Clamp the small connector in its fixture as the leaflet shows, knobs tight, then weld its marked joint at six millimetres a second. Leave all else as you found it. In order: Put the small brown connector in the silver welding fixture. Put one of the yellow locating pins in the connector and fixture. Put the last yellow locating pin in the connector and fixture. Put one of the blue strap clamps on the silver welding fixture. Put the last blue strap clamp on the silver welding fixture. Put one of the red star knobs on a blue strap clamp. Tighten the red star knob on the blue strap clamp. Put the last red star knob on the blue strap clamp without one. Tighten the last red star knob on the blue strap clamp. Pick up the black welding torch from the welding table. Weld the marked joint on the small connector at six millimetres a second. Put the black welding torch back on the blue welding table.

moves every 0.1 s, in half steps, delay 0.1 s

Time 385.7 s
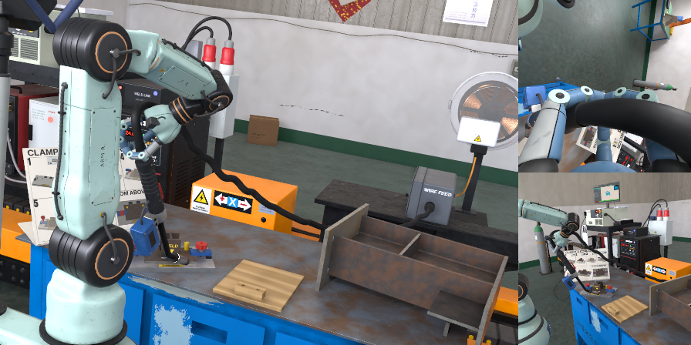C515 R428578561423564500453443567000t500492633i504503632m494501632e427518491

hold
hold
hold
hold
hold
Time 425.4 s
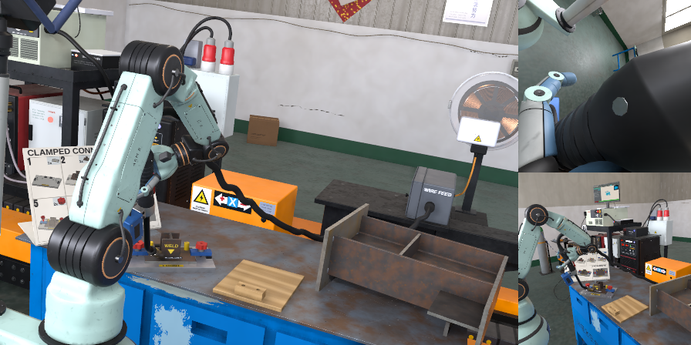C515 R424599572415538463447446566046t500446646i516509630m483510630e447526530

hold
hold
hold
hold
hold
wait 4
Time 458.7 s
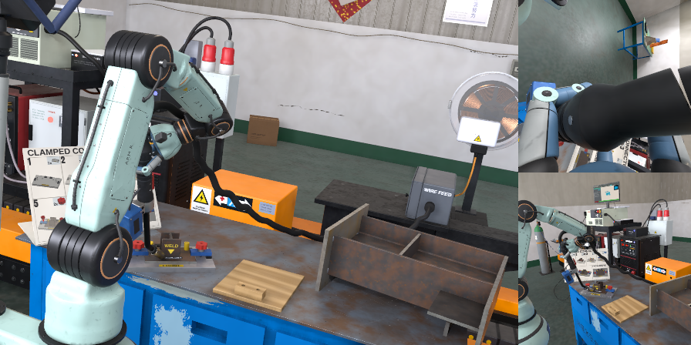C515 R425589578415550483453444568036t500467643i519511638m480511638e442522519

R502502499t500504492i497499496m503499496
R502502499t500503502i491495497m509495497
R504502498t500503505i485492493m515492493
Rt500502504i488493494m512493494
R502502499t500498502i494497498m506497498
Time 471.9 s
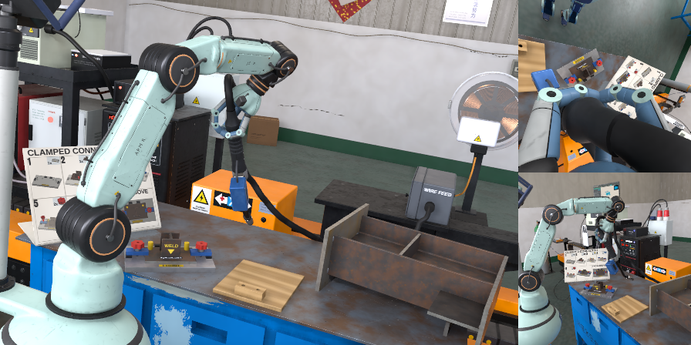C515 R479571612445583500434456561003t500485631i505495633m495496634e452527551

B504503500
B505503500
B506504500
B506505500
B507505500
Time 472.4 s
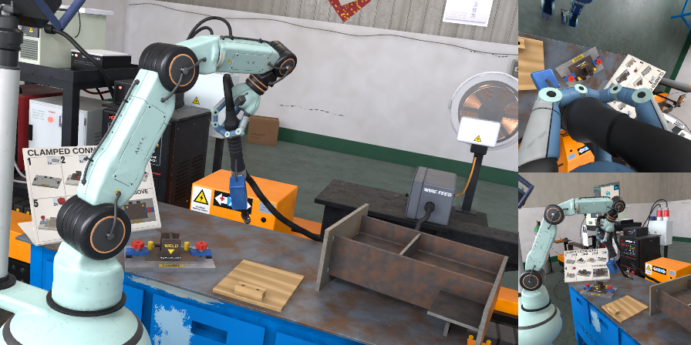C515 R479571616445583500434456561003t500485631i505495633m495496634e451527555

B508506501
B508506501
B508506500
B508506500
B508505500
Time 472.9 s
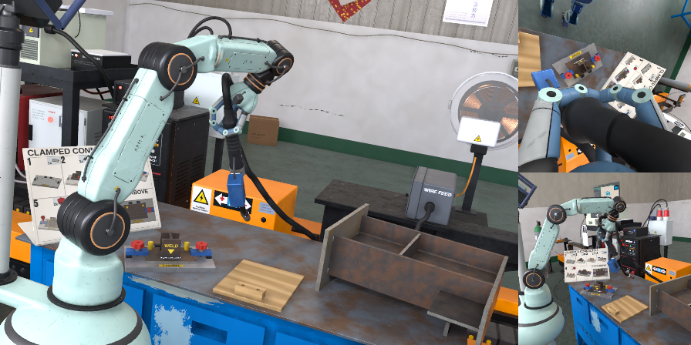C515 R477571621445583500434456561003t500485631i505495633m495496634e450527560

B507505500
B506505500
B505504500
B504503500
B503502500
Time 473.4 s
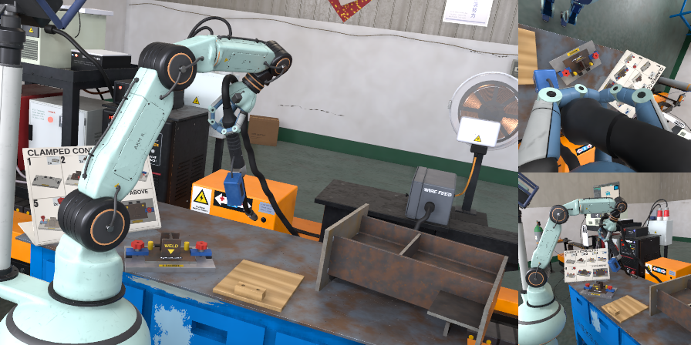C515 R476571625444583500434456561003t500485631i505495633m495497634e449528564

hold
B501500500
B501501500
B502502500
B504503501
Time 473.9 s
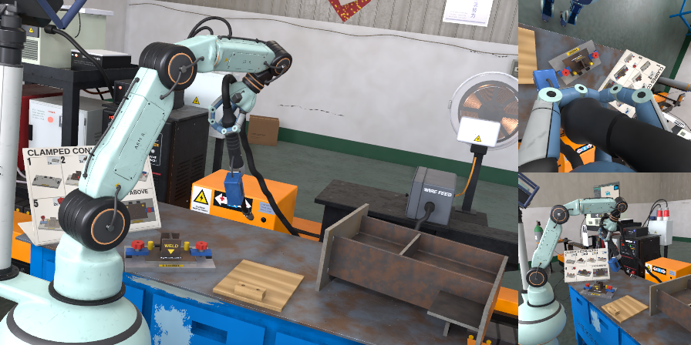C515 R476571626444583500434456561003t500485631i505495633m495496634e449528565

B505503501
B506504500
B507505500
B508506500
B508506500
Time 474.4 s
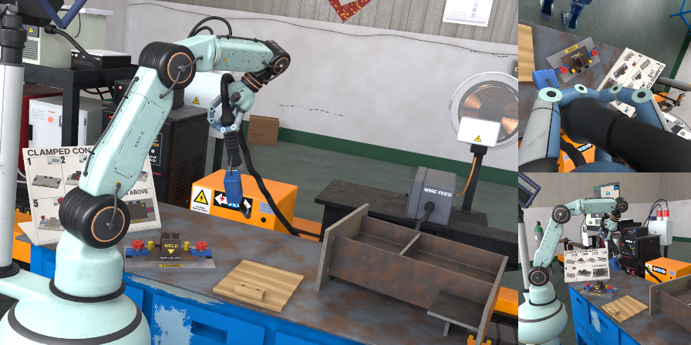C515 R475571630444583500434456561003t500485631i505495633m495496634e448528569

B508506500
B508506500
B508505500
B508505501
B507505501
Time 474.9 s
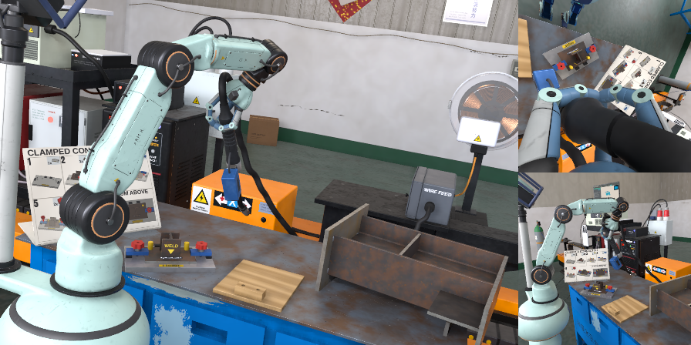C515 R473571635444583500434456561003t500485631i505495633m495496634e446528574

B506505500
B506504500
B505504500
B503503500
B502502500
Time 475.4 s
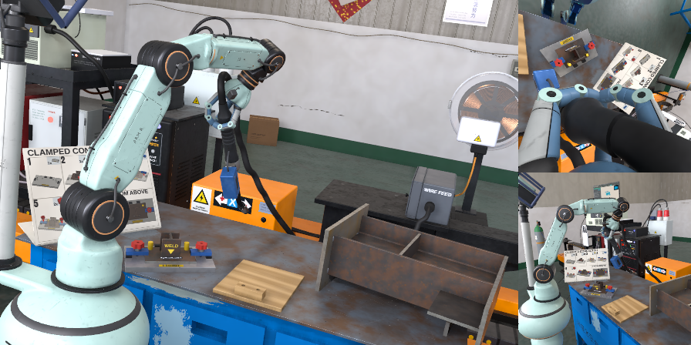C515 R472571639444583500434456561003t500485631i505495633m495496634e445528578

hold
B502501500
B503502500
B505503500
B506504500
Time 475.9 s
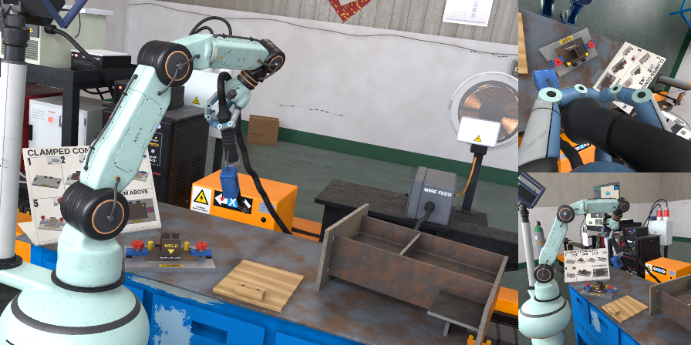C515 R472571640444583500434456561003t500485631i505495633m495496634e445528580

B506505500
B504503500
hold
hold
R499498494500500500500
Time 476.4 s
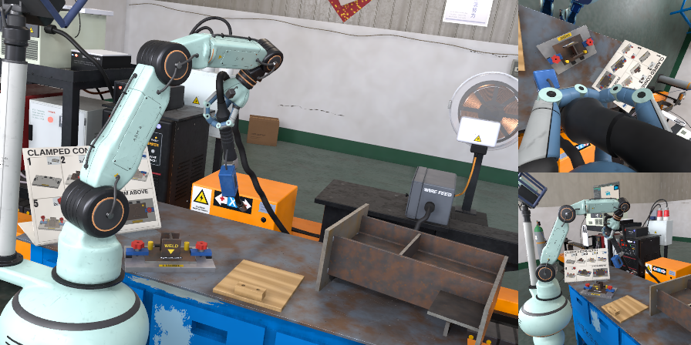C515 R471571642444583499435456561003t500485631i505495633m495496633e444528582

hold
hold
hold
hold
hold
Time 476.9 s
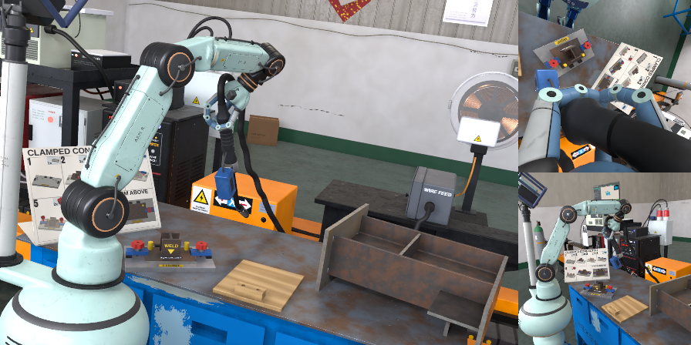C515 R471572642441581497436455563003t500485631i505495633m495496634e446529583

hold
hold
hold
hold
hold
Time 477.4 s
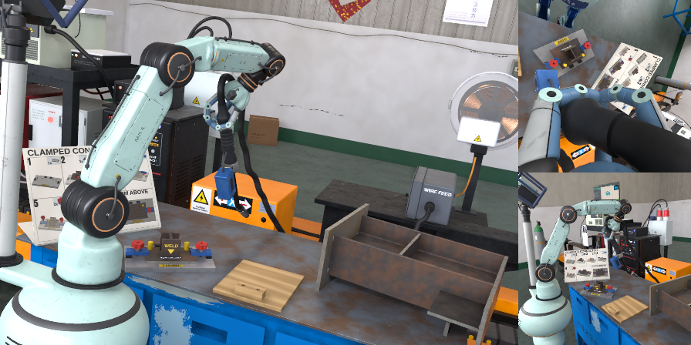C515 R471572642441581497436455563003t500485631i505495633m495496634e446529583

hold
hold
hold
hold
hold
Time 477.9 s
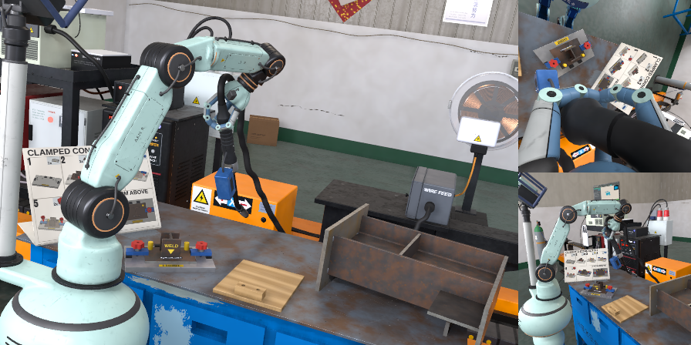C515 R471572642441581497436455563003t500485631i505495633m495496634e446529583

R492492511505510487500
R482498527502522481500
R478500533501526479500
R480498532501526479500
R482498533501526479500
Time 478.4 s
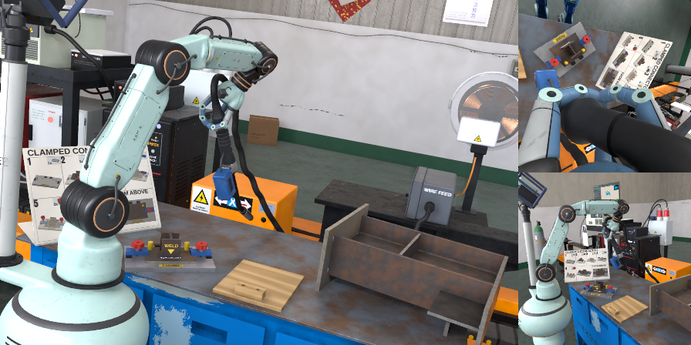C515 R467575650448585504447464577003t500485631i505495633m495496633e442527583

R485500534499526480500
R486504536499526480500
R489506538499526480500
R496508542499526480500
R498510547499526480500
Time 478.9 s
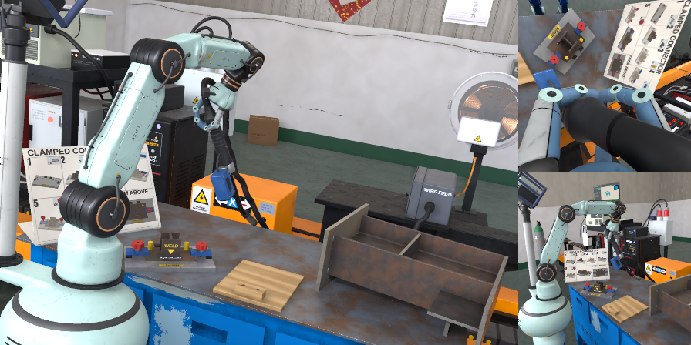C515 R465579661457590509462473589002t500485631i505495633m495497634e440528585

R502514550499526479500
R506514550499526479500
R510514548497526479500
R513516545497526479500
R518520547498524481500
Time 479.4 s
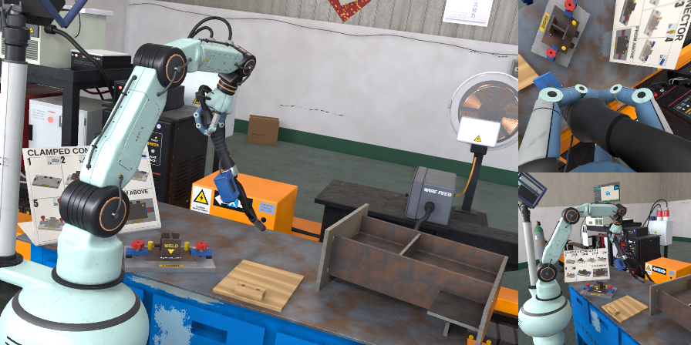C515 R468588676470595512485483597002t500485632i505495633m495497634e441532593

R522522547498524481500
R527524547498522481500
R529524546498522481500
R532526544498522481500
R535526545498522481500t500512491
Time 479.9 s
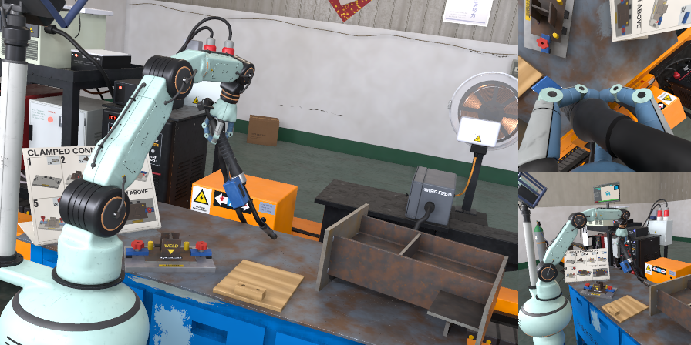C515 R476598689480597512505488599002t500485632i505496633m496497634e445540604

R533526546496520482500
R530524543496520482500
R522516532497516484500
R515502517498510486500
R506492504
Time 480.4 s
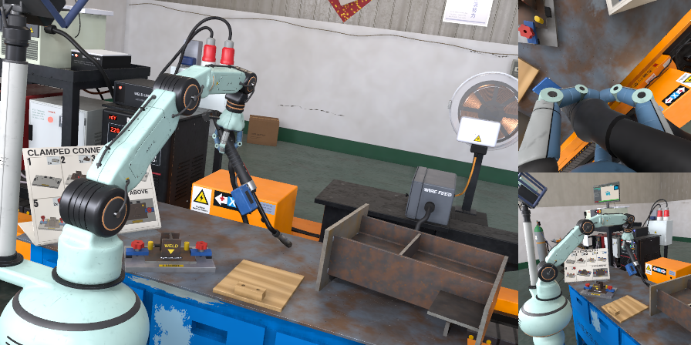C515 R483606698488599511518491598002t500486632i505496633m496497634e449551614

R502488499
hold
hold
hold
hold
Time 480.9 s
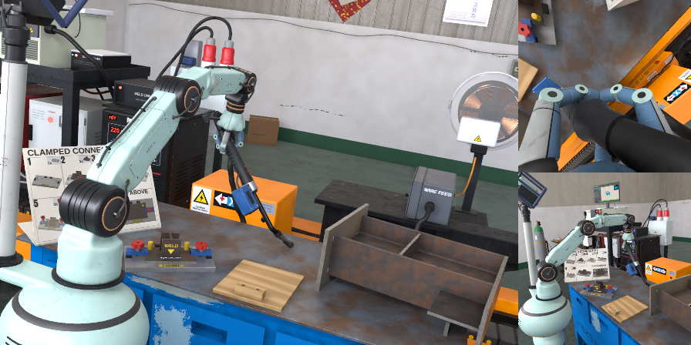C515 R483606698488599511518491598002t500486632i505496633m496497634e449551614

hold
hold
hold
hold
hold
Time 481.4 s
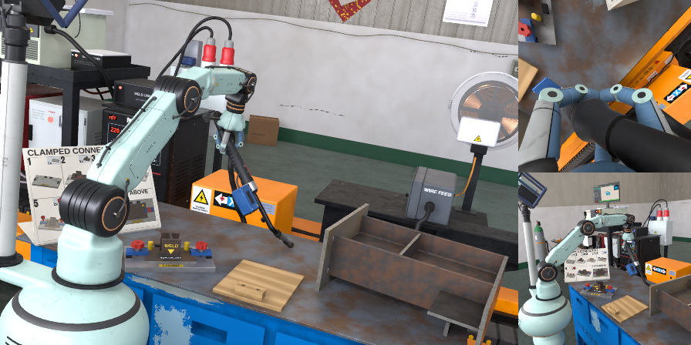C515 R483606698488599511518491598002t500486632i505496633m496497634e449551614

hold
hold
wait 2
R503474496497506490500
R505464496497512488500
R506470495496514487500
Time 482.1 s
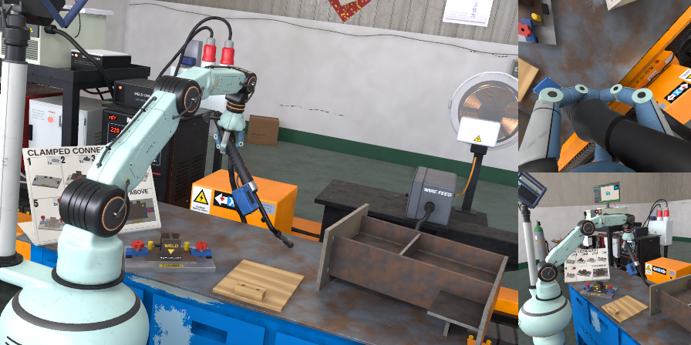C515 R484604698490599511522491597001t500486632i505496634m496497634e449551614

R507486497495514485500
R508498498495514485500
R510504497495514485500
R510504497493514486500
R509504496493516486500
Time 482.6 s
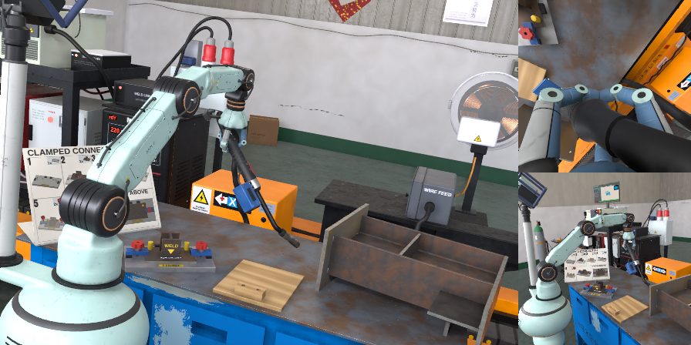C515 R488606698498600508536493593001t500486632i505496634m496498634e449552616

R509504496495516485500
R509504496495514485500
R505498497494510487500
R503494496
R500490496496502491500
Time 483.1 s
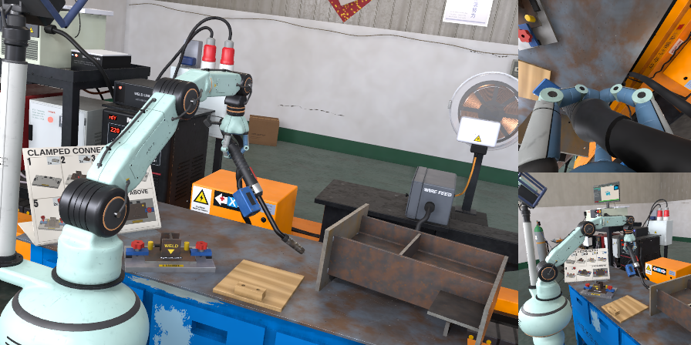C515 R490609698504600506546493588001t500486632i505496634m496498634e448553617

hold
hold
Ri476494479
hold
hold
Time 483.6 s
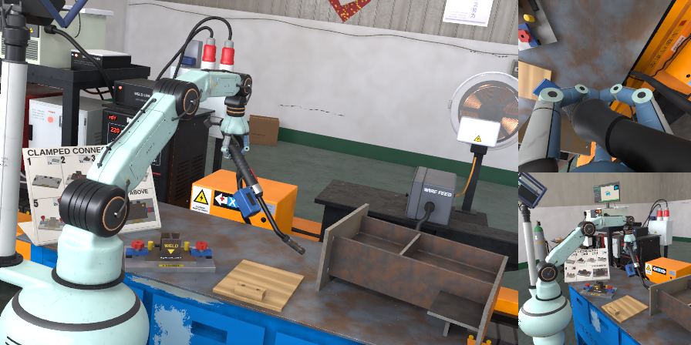C515 R491610698505600506547493588001t500486632i505496634m496498634e448553617

hold
R491502500
R484518503
R480524505
R481522507
R478530510496502495500
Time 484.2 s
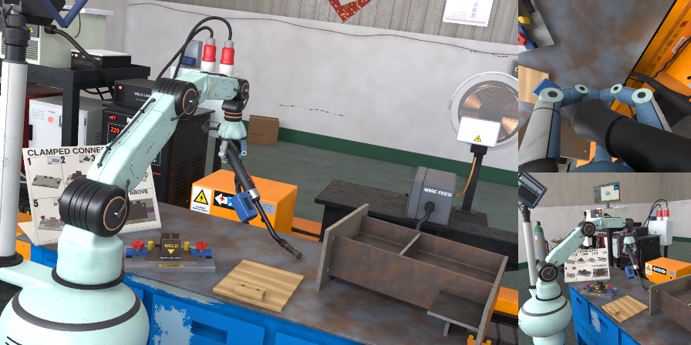C515 R488616700505600506547493588001t500486632i505496634m496498634e447553618

R473544517496506497500
R471552523495508498500
R469552524496508500500
R471556523498508501500
R473560522499510503500
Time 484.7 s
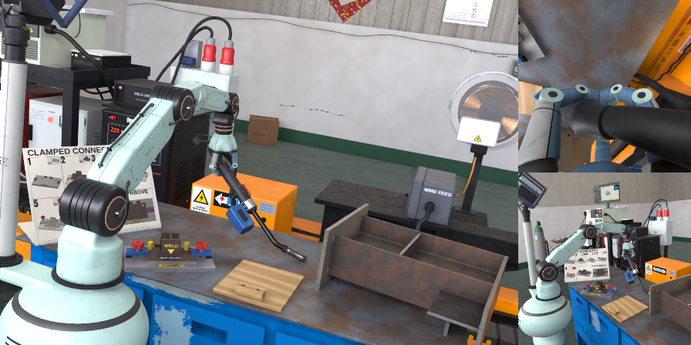C515 R481631706506600503552495585001t500486632i505496634m496498634e445561624

R474564519497510504500
R478564519498510505500
R480568518498512505500i480495480m519494479
R483566515497512504500
R486564513499510503500
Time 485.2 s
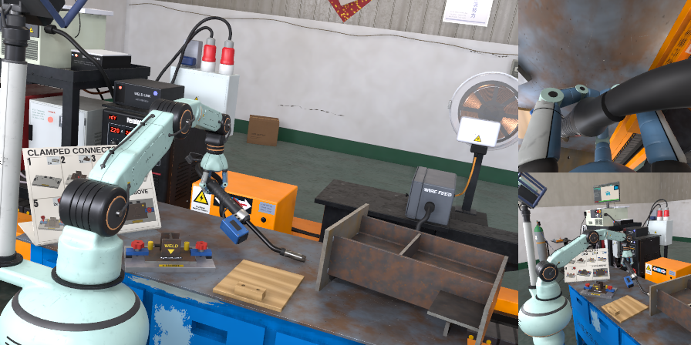C515 R475653713503600501561498579001t500486632i505496633m496498633e444574632

R490564511500510504500i480495481
R494560510500510504500t500511491m519493481
R495552507499508503500
R497540504
R498534501
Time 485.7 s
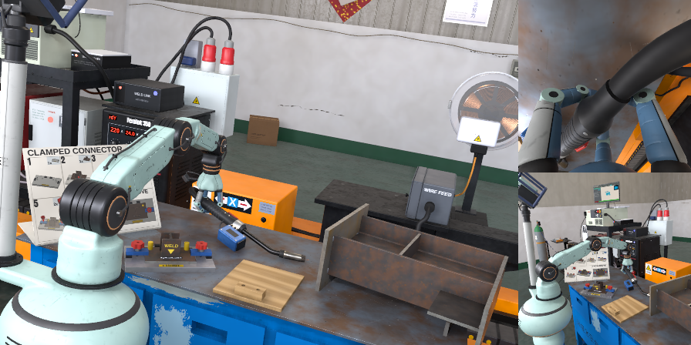C515 R473669716501600500566499575000t500487632i506497633m496499633e445586636

R500530500
R500526500
R500518500
R499508498
hold
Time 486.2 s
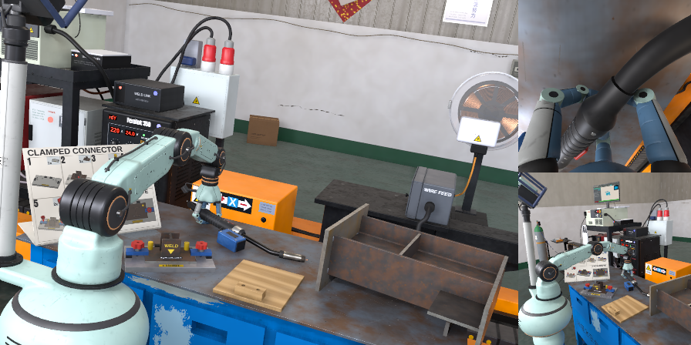C515 R473679717501600500566500575000t500487631i506497633m496499633e445592638

hold
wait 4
Rt500510493i483494484m517493483
Rt500506496i492499491m508499491
Rt500501500i503505498m496505498
Rt500499501i507507500m492507500
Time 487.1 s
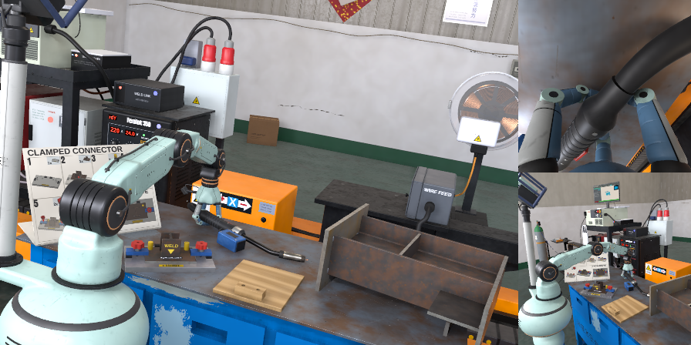C515 R473679717501600500566500575000t500487631i506498632m496501633e445592638

Ri506507501m491506500
Rt500499500i504506500m492504500
Ri501505499m495502499
R501494497
Rt500495499i505505498m493501498
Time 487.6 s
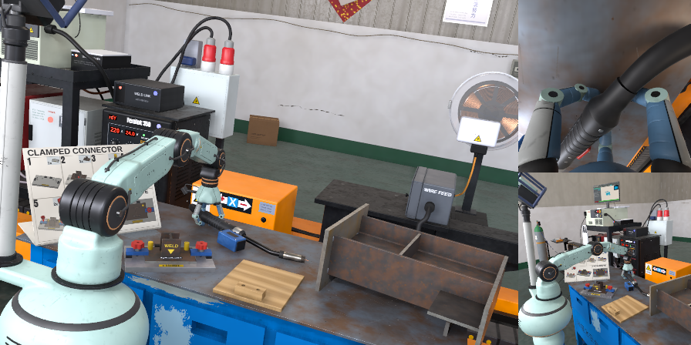C515 R473679717501600500566500575017t500484634i514509634m486511633e445592638

Rt500494498i505504498m493500498
Rt500494498i505503498
Rt500497498i503501499m497497497
Rt500492498i508503499m494498496
Rt500492499
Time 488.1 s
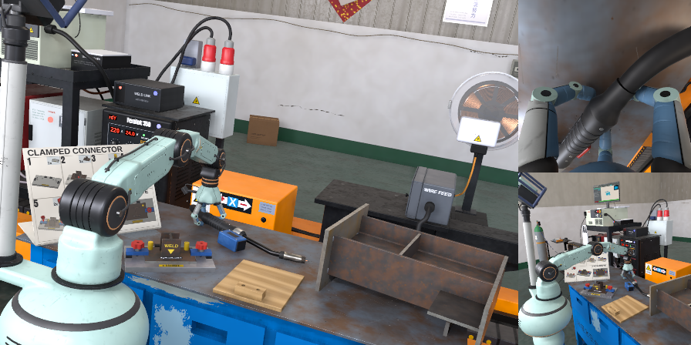C515 R473679717500600500566500575035t500476632i520513632m477515634e445592637

Rt500495499i507502500m495497496
Rt500501501i500499501m498496496
Rt500503501i497498501m500495496
Rt500503501m501494497
Rm502493497
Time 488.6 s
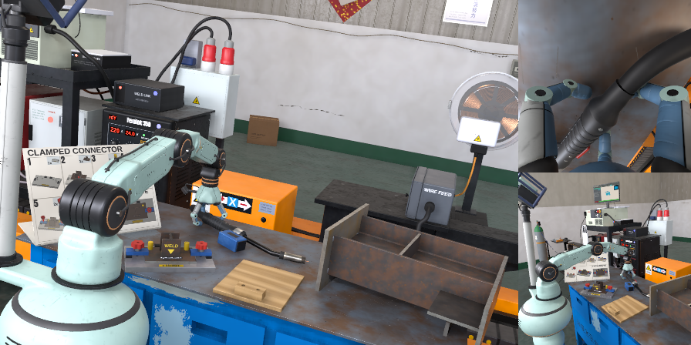C515 R473679717500600500566500575042t500473632i524514632m473517632e445592637

Rm503493497
Rm504492497
hold
Rm504492497
Rm504492496
Rt500495500i504502501m500495497
R498494496m499496496
R498490496t500493503i508505505m494499502
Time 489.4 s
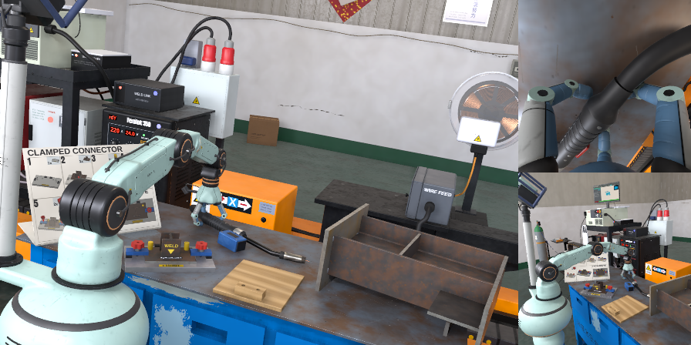C515 R473678717500600500566500575042t500470633i525514633m474514633e445592637

R498486496t500494504m494499503
R498484496t500495505i508505509m490500508
R500482496t500491509i507504508m491500508
R500486496t500491510i508504509m491500509
Rt500487508i509505505m486504507
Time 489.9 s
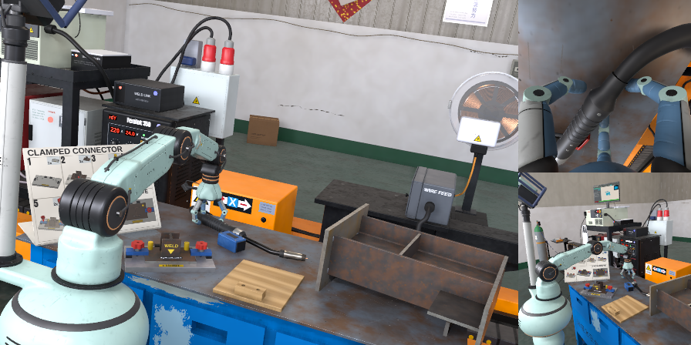C515 R473675717500600500566499575068t500459643i536521644m462520644e445590637

R499498498m487504505
Rm490505502
R500484500m500503499
R499458498m505501498
R497438495m507500498
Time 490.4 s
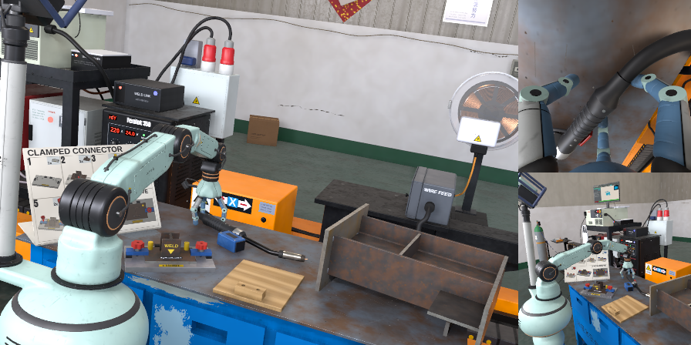C515 R473668716501600500567499575085t500450647i543525646m454525647e445587636

R498432492
R500430482
R503426465
R505426446
R508426429
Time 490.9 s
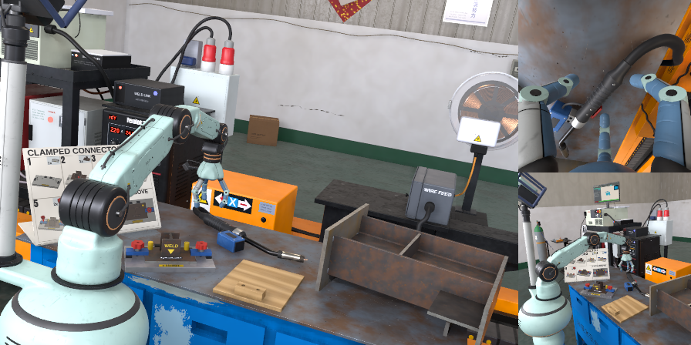C515 R473651709501600501567499575084t500450647i543525646m457525647e444568629

R509426421
R509428421
R509428421
R509428421
R509428421
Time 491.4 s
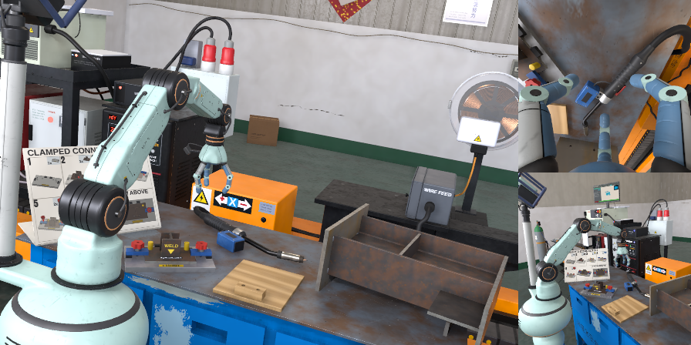C515 R475629685501600501567499575084t500450647i543525646m457525647e441544610

R509426421
R506438433
R505460455
R503482479
R502494495
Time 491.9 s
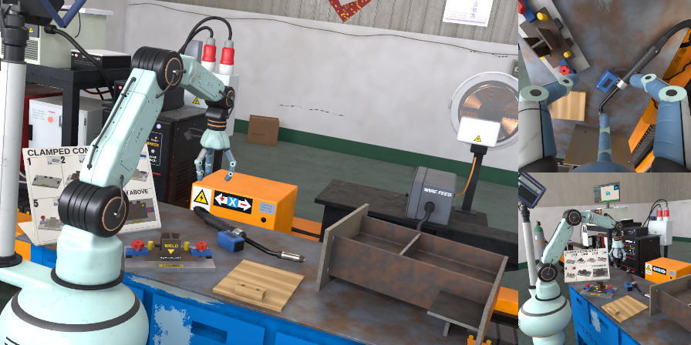C515 R476618672501600501567499575084t500450647i543525646m457525647e438533597

hold
R500498500
hold
hold
hold
hold
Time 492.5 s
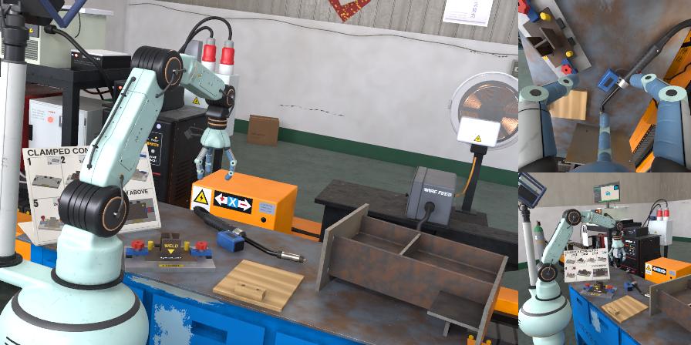C515 R476618672501600500567500575084t500450647i543525646m457525647e438533597

hold
hold
R501502502
hold
hold
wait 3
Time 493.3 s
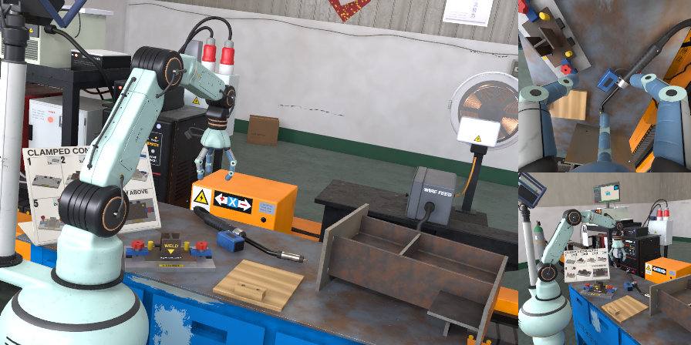C515 R476618672501600500567500575084t500450647i543525646m457525647e438533597

hold
hold
hold
hold
